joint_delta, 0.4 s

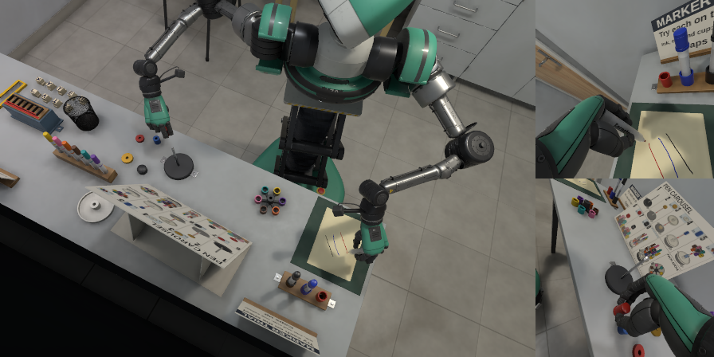R joints 108 137 -110 113 109 -58 -58, 237 -526 76, 0 0 -100, 90 43 0, 13, tips 15 32 124, 23 59 125, 6 60 125, -10 42 58, -22 41 52. L joints 77 45 -79 107 38 -86 86, 552 162 97, 1 -1 -100, -91 -41 0, 12, tips 16 -33 124, 24 -60 126, 6 -59 125, -10 -42 58, -22 -41 53. Torso joints 236. Base. Camera 848 -139 1072, -44 -1 -90, -16 98 7

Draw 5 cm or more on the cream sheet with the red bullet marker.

R469467617553515435695487t501505498i500498499m500498499r500499500l500500500 L505494556500592490525488t500495499i499502498m500501500r500500501l501500501 B500500500
